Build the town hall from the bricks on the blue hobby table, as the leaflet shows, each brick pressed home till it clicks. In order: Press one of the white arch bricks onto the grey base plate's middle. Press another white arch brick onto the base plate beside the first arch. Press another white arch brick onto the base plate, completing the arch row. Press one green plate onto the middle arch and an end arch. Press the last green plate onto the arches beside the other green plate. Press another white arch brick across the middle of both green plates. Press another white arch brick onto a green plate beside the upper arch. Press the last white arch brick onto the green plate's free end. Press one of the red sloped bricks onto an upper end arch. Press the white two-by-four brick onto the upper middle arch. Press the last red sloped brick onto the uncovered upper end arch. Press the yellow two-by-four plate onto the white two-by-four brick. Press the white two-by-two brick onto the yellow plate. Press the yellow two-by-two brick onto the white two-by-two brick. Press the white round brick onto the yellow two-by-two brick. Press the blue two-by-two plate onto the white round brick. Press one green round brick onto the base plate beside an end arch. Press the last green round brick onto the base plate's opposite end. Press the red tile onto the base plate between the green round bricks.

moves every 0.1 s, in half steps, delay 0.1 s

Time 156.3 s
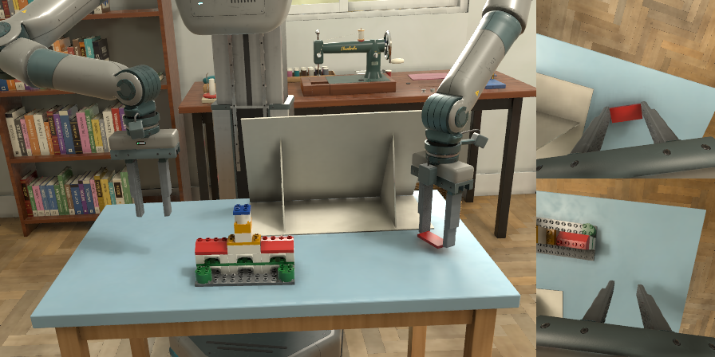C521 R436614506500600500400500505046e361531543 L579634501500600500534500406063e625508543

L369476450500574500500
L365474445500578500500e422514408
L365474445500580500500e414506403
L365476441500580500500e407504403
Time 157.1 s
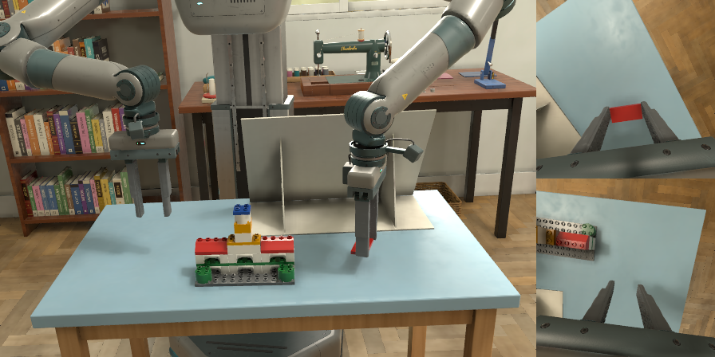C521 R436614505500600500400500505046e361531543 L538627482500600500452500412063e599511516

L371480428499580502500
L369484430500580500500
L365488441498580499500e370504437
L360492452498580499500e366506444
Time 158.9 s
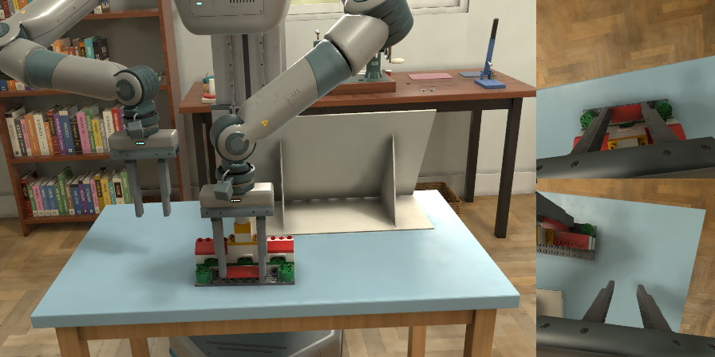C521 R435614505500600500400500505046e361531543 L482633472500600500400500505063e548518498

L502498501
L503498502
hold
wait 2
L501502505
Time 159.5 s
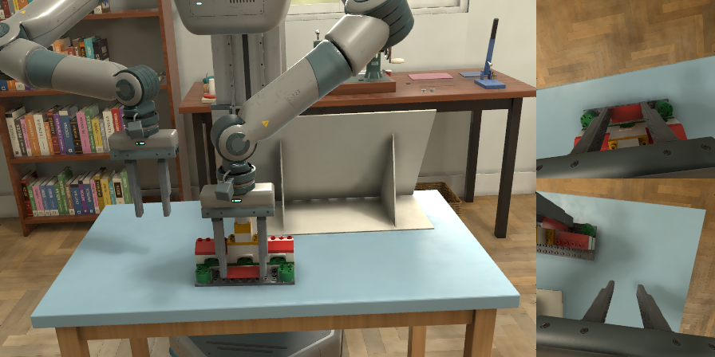C521 R435614505500600500400500505046e361531543 L482633472500600500400500505063e549518498

L502504508
L501508510
L500508507
L501510505
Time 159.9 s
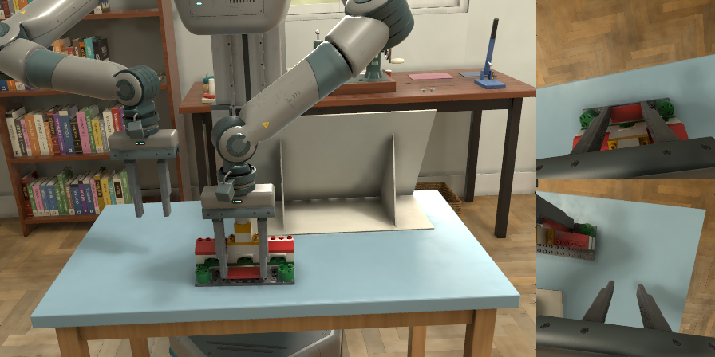C521 R435614505500600500400500505046e361531543 L482634473500600501400500505063e549519498

L501512503
L501516503
L499518502
L501520503
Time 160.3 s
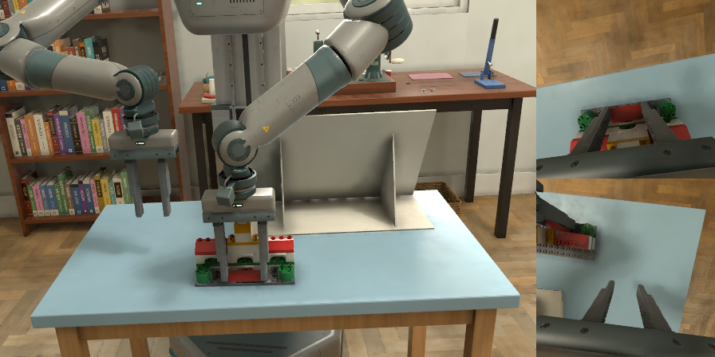C521 R435614506500600500400500505046e361531543 L482635473500600501400500505063e548520499

L501524503
hold
L501520503
L501512503
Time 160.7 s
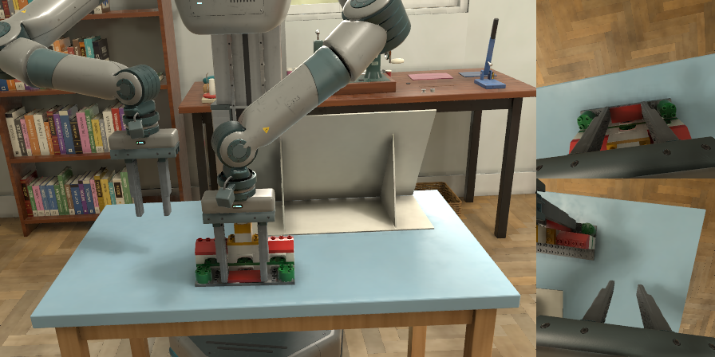C521 R436614506500600500400500505046e361531543 L482636473500600501400500505063e548521499

L501504503
hold
hold
hold
hold
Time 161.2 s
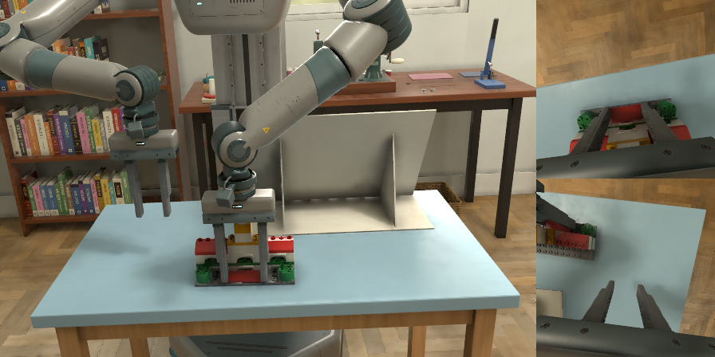C521 R435614505500600500400500505046e361531543 L482636473500600501400500505063e548521499

hold
L501502503497500501510
L501502503497500501509
hold
hold
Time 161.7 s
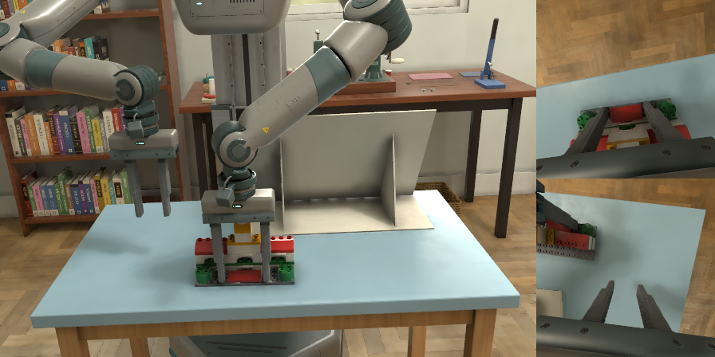C521 R435614505500600500400500505046e361531543 L482636473500600500400500505072e548521499

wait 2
L501500503
L501494503
L501488503
L501486503
L501486503500500500460
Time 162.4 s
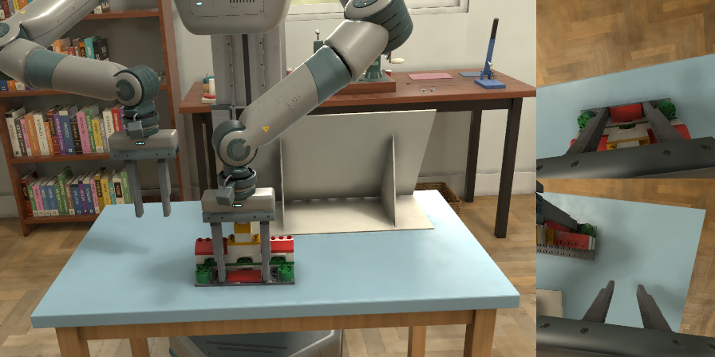C521 R435614505500600500400500505046e361531543 L482635473500600500400500505072e549520499

L501490503500500500460
L502492501500500500460
L502496501500500500486
hold
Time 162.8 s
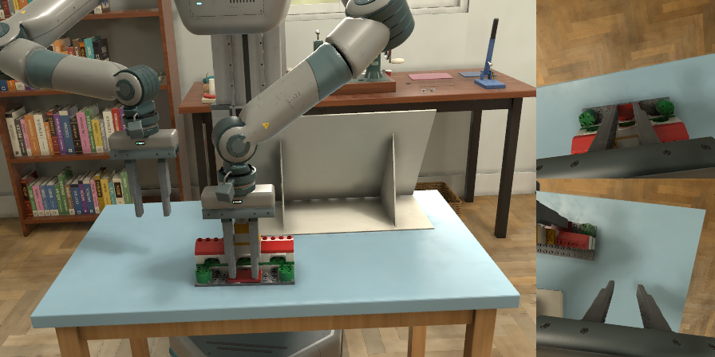C521 R435614505500600500400500505046e361531543 L482634473500600500400500505026e549519499

L501504503
L501510503
L499516502
L499520502
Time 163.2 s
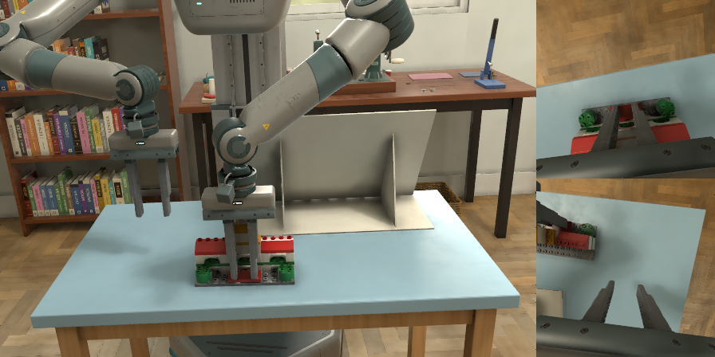C521 R435614505500600500400500505046e361531543 L482635473500600500400500505026e549520499

L499526502e484516504
L501532503
hold
hold
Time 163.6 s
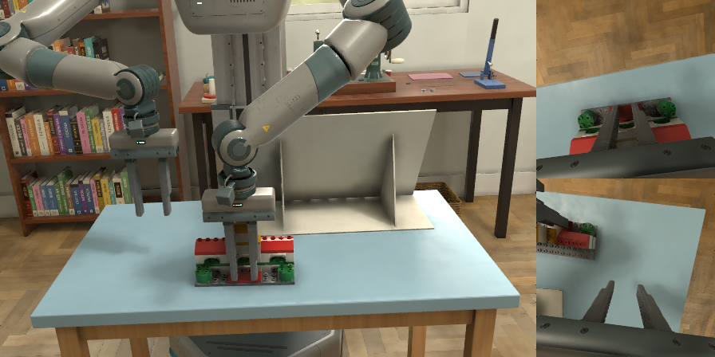C521 R436614506500600500400500505046e361531543 L482635474500600500400500505026e548520499

L502514501
L501502503
L501500503
hold
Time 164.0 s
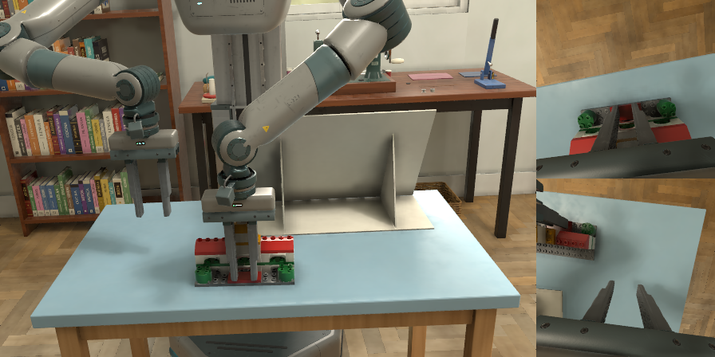C521 R435615505500600500400500505046e361531543 L482635474500600501400500505026e548520499

hold
hold
hold
hold
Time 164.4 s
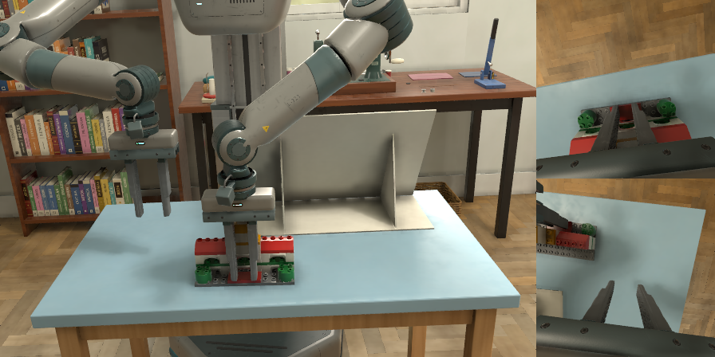C521 R435614505500600500400500505046e361531543 L482635473500600500400500505026e548520499

L504486500500500500503
L510472499
L527454493
L547438491500500500540
L572426490500500500540
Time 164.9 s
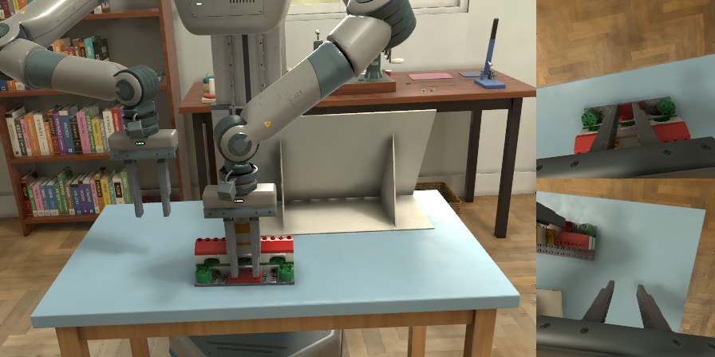C521 R435614505500600500400500505046e361531543 L484631473500600500400500505043e553516498

L589416493500500500522e588438502
L603416504e601436510
L610420520e611434518
L612428540e614440528
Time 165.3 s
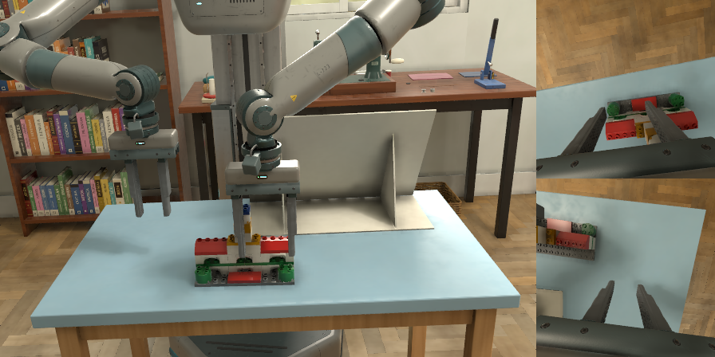C521 R435614505500600500400500505046e361531543 L498619472500600500400500505080e569506499

L609434555
L604438564
L597444564
L579452555
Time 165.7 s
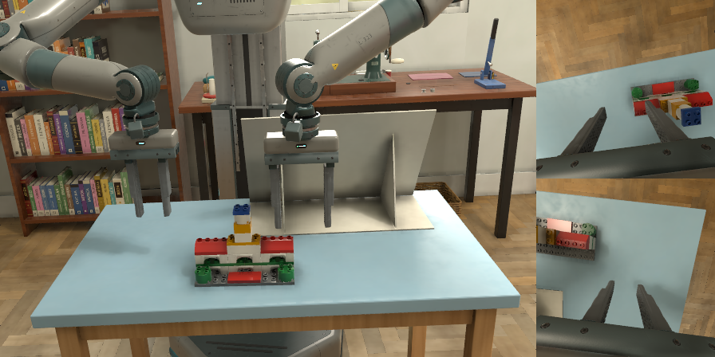C521 R436614505500600500400500505046e361531543 L515609479500600499400500505080e587498505

L559462541
L534476528
L517488515
hold
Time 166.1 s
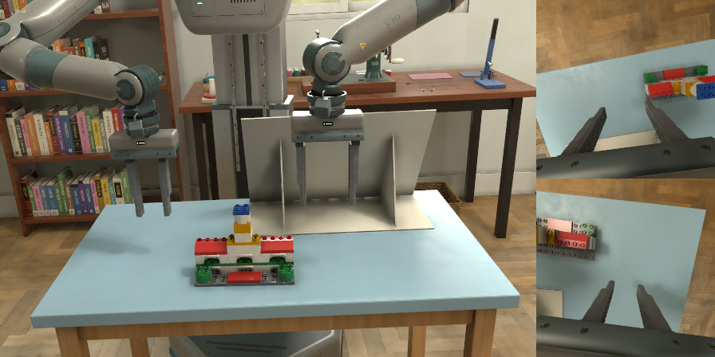C521 R436614505500600500400500505046e361531543 L525603485500600500400500504080e596495510

hold
hold
hold
hold
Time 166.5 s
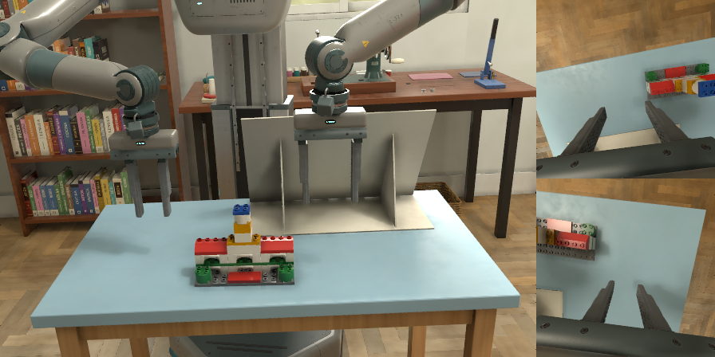C521 R436614505500600500400500505046e361531543 L525603486500600500400500505080e596495510

hold
hold
hold
hold
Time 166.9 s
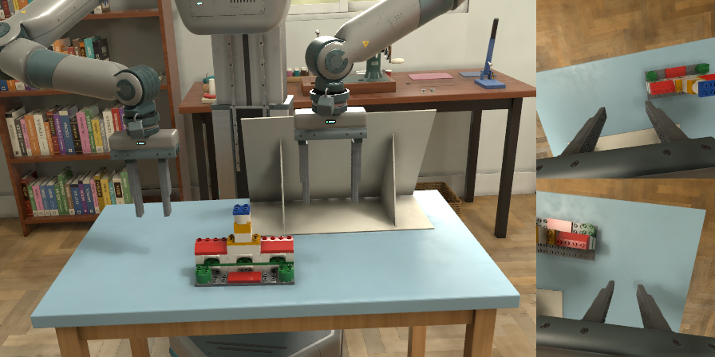C521 R436614505500600500400500505046e361531543 L525603486500600500400500504080e596495510

done
